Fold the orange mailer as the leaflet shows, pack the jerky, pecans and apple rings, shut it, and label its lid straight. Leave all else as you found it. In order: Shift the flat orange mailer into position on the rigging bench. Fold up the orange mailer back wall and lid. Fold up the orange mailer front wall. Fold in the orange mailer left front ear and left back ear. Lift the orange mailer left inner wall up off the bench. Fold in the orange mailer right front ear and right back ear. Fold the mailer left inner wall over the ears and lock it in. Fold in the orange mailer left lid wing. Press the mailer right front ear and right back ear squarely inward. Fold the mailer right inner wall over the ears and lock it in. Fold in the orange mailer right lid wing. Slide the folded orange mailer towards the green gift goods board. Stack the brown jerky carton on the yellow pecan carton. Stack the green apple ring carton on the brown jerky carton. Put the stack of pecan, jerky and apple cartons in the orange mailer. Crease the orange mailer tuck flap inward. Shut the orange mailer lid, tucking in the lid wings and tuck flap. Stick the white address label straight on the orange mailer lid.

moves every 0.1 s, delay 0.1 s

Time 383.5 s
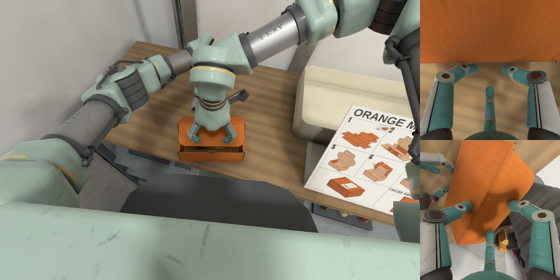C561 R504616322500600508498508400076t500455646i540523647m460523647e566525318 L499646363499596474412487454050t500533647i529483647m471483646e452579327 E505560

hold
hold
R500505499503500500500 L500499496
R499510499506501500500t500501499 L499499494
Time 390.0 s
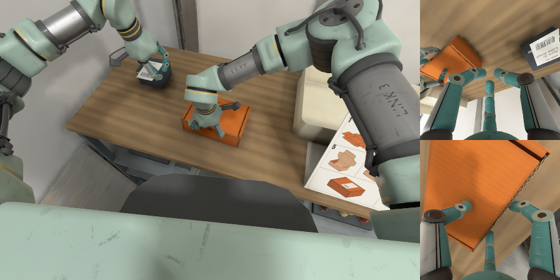C561 R503640346509597523463525410076t500454646i540523647m460523647e556544322 L458607377523596518411513544017t500517646i514492647m485491646e398561315 E505560

R502489505500502500500 L481493504512517495500
R502484499 L481492504512516494500
R504481498499500501500 L482492504512516494500
R510475502498500502500 L482493504512516495500
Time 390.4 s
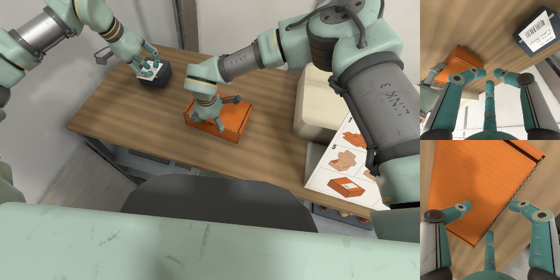C561 R504637350511597522459525412075t500454646i540523647m460522647e556543322 L451605380534590526424510564017t500517646i514491647m485491646e390563308 E505560

R517469506496500502500m500501500 L483494504513516496500
R522465508495500502500 L484495504513515497500
R522464508495500502500 L485496504514514497500
R522464508495500502500m500501500 L485496504514514497500
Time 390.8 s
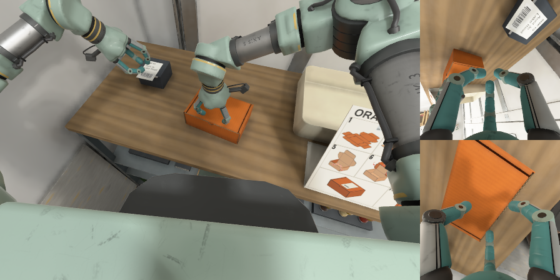C561 R510625353508598517458519411075t500454646i540523647m460522647e566534321 L444603382546582533441501581017t500517646i514491647m485491646e383566301 E505560

R522464509495500502500 L485497504514514498500
R522464509495500503500 L486498505515513499500
R522464509495500503500 L488499504516512500500
R523464509496500502500 L489500504516512500500
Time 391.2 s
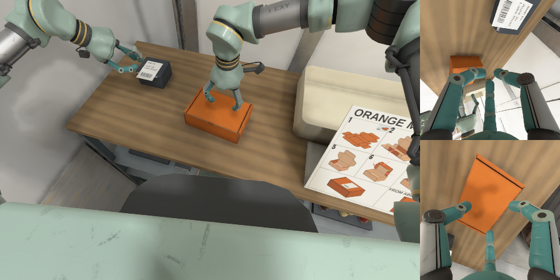C561 R518612356505599511458512410075t500454646i540523647m461523647e574527318 L439602385554574539456486589017t500517646i514491647m485491646e380568296 E505560

R523464509496500502500 L490500504517511500500
R522465509495500502500 L491501504517511500500
R522464509495500502500 L491502505518510501500
R522464509495500502500 L492503505518509501500
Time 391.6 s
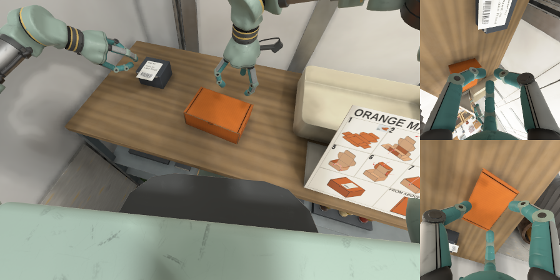C561 R525601360503600506458507410075t500454646i540523647m461523647e578522316 L435603386560567545468469589017t500517646i514491647m485491646e378570293 E505560

R521466508496500502500 L493504504519508502500
R515477505 L493504504520508502500
R507489501499500501500 L494504504520508502500
L494505505520508502500
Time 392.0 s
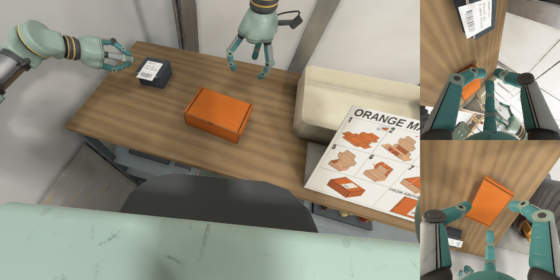C561 R532589363500600501458501409075t500454646i540523647m461523647e581517313 L432604389564556552479447582017t500517646i514491647m485491646e377575289 E505560

L495505505520508502500
L494505505520508502500
L494505505520507502500
L494505505520507502500
